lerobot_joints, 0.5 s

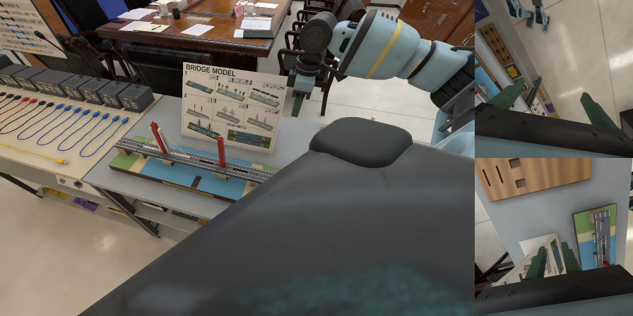R joints 102 84 -80 106 91 -95 -12, 393 -492 1038, 0 0 -100, -57 82 0, 30. L joints 127 65 -81 121 -68 108 -119, 358 303 1181, 0 0 -100, 0 100 0, 110. Torso joints 478. Base. Head -38 51. Camera 123 -47 1393, 50 -39 -78, -61 -79 0
{"right_j1.pos": 101.8, "right_j2.pos": 84.1, "right_j3.pos": -80.2, "right_j4.pos": 106.3, "right_j5.pos": 91.1, "right_j6.pos": -95.1, "right_j7.pos": -12.2, "right_grip.pos": 27, "left_j1.pos": 126.6, "left_j2.pos": 64.7, "left_j3.pos": -80.8, "left_j4.pos": 120.9, "left_j5.pos": -67.8, "left_j6.pos": 108.5, "left_j7.pos": -119.3, "left_grip.pos": 100, "t1.pos": 478.1, "forward.pos": 0.0, "left.pos": 0.0, "turn_left.pos": 0.0, "pan.pos": -37.9, "tilt.pos": 51.1}

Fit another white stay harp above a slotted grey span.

{"right_j1.pos": 102.1, "right_j2.pos": 99.1, "right_j3.pos": -85.1, "right_j4.pos": 98.7, "right_j5.pos": 90.9, "right_j6.pos": -90.4, "right_j7.pos": -34.3, "right_grip.pos": 27, "left_j1.pos": 126.9, "left_j2.pos": 64.7, "left_j3.pos": -80.7, "left_j4.pos": 120.9, "left_j5.pos": -67.7, "left_j6.pos": 108.7, "left_j7.pos": -119.3, "left_grip.pos": 100, "t1.pos": 477.1, "forward.pos": -0.2, "left.pos": -0.1, "turn_left.pos": 0.0, "pan.pos": -37.9, "tilt.pos": 51.1}
